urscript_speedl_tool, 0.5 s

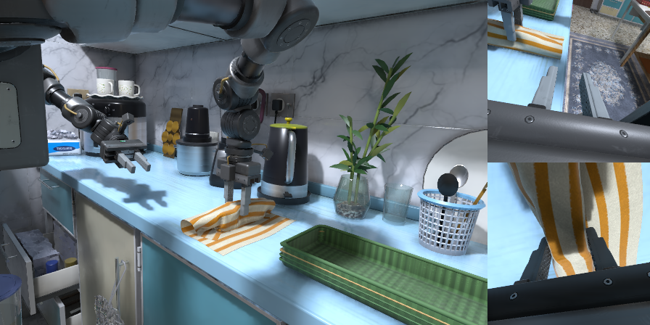R -6 254 734, 0 100 0, 71 0 -71, 46. L -263 173 778, 67 31 -67, -70 -1 -71, 31. Camera 297, 1 19 98, 100 -5 0

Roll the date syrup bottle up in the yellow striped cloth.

speedl(in_tool([0.000, 0.000, -0.006, 0.30, 0.00, 0.00]), a=5) # right
rq_move(178) # right
speedl(in_tool([0.000, 0.000, 0.000, 0.00, 0.00, 0.00]), a=5) # left
rq_move(183) # left
